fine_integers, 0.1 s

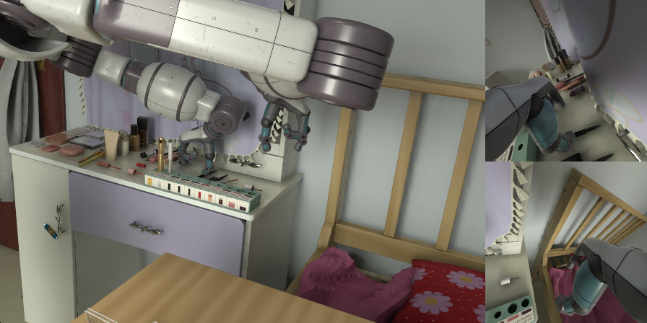R 654 -377 186, 1 6 -100, 78 -63 -3, 44, tips 20 14 150, 22 102 151, 9 54 92. L 737 -51 26, 16 12 -98, -1 -99 -12, 40, tips 19 -18 148, 21 -102 152, 9 -55 93. Base. Camera -440 -879 551, 82 46 -33, 51 -86 8
65442,-37741,18636,-27874,-13365,-458,4380,1955,1404,15020,2159,10223,15109,897,5425,9245,73716,-5144,2584,-30139,238,-2348,3985,1935,-1799,14763,2094,-10187,15152,881,-5462,9286,0,0,0

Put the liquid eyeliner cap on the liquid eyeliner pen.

65441,-37722,18643,-27878,-13366,-451,4396,1954,1394,15017,2150,10170,15125,899,5497,9171,73828,-3717,2583,-30141,236,-2335,4241,1835,-1499,14963,2096,-10131,15072,884,-5463,9233,8,4,-1
